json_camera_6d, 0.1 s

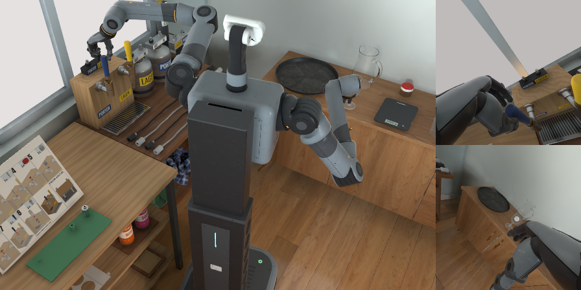R 518 -158 1895, 1 73 68, 32 -65 69, 96, tips 17 -13 122, 29 106 123, 6 107 125, -18 107 121. L -478 -372 1857, 1 73 69, 94 23 -26, 35, tips 16 -21 123, 26 -72 125, 6 -73 124, -13 -40 66. Base. Camera 1395, -1 -73 -68
{"right": {"position": [0.518, -0.158, 1.895], "rotation": [-0.947, -0.215, 0.239, 0.321, -0.649, 0.690], "gripper": 0.096, "thumb": [0.017, -0.013, 0.122], "index": [0.029, 0.106, 0.123], "middle": [0.006, 0.107, 0.125], "ring": [-0.018, 0.107, 0.121]}, "left": {"position": [-0.478, -0.372, 1.857], "rotation": [0.346, -0.648, 0.679, 0.938, 0.229, -0.260], "gripper": 0.035, "thumb": [0.016, -0.021, 0.123], "index": [0.026, -0.072, 0.125], "middle": [0.006, -0.073, 0.124], "ring": [-0.013, -0.040, 0.066]}, "base": [0.000, 0.000, 0.000]}

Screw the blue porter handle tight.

{"right": {"position": [0.517, -0.158, 1.895], "rotation": [-0.947, -0.215, 0.239, 0.321, -0.649, 0.690], "gripper": 0.096, "thumb": [0.017, -0.013, 0.122], "index": [0.029, 0.106, 0.124], "middle": [0.006, 0.107, 0.125], "ring": [-0.018, 0.107, 0.121]}, "left": {"position": [-0.478, -0.371, 1.859], "rotation": [-0.066, -0.681, 0.729, 0.998, -0.056, 0.038], "gripper": 0.035, "thumb": [0.017, -0.021, 0.123], "index": [0.025, -0.071, 0.124], "middle": [0.006, -0.073, 0.124], "ring": [-0.013, -0.040, 0.066]}, "base": [0.000, 0.000, 0.000]}
